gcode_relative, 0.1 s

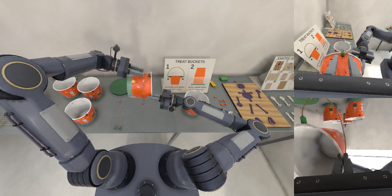R 409 -14 285, 24 97 -3, -97 24 -1, 4. L 490 30 397, 0 -94 -34, -100 0 0, 26. Base. Head 0 54. Camera 46 -1 778, 58 0 -81, 0 -100 0

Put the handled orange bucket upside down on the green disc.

T1 G91 G1 X0.0 Y0.0 Z0.0 A0.0 B0.0 C0.0 S0.1
T2 G91 G1 X0.3 Y-9.9 Z-3.5 A-0.2 B-0.2 C0.3 S26.2
